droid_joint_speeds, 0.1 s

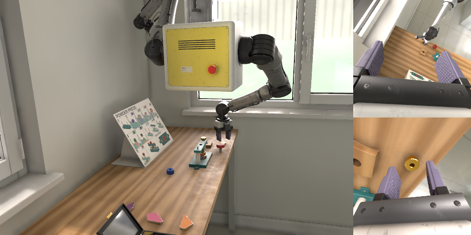R joints 60 11 -110 91 -123 68 47, 375 17 46, 0 0 -100, 70 -72 0, 48. L joints 150 -5 125 113 -111 -100 37, 419 361 616, 33 -75 -57, -91 -40 0, 94. Torso joints 534. Base. Camera -1312 -434 620, 89 39 -25, 39 -92 -4

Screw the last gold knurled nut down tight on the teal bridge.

[0.00, -0.01, 0.00, -0.02, 0.01, 0.01, 0.00, 0.49, 0.00, 0.00, 0.00, 0.00, -0.01, 0.00, 0.00, 0.00, 0.000, 0.000, 0.000, 0.00]
